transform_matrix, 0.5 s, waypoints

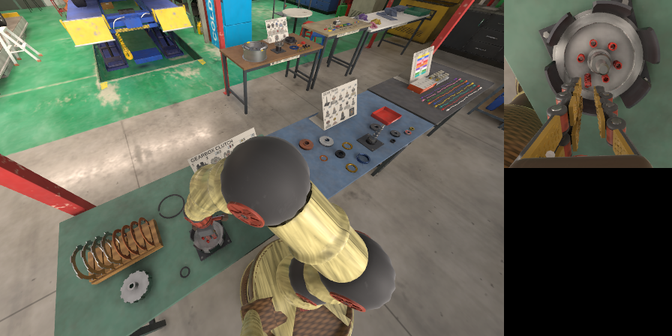R 302 293 121, 0 0 -100, 100 -3 0, 16. Base. Camera 44 175 928, 57 -16 -81, -27 -96 0
matrix: 0.027 1.000 0.004 0.302 1.000 -0.027 0.002 0.293 0.002 0.004 -1.000 0.121; gripper: 0.016
base: 0.000 0.000 0.000

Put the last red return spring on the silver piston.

matrix: 0.027 1.000 0.003 0.379 1.000 -0.027 0.000 0.131 0.000 0.002 -1.000 0.130; gripper: 0.052
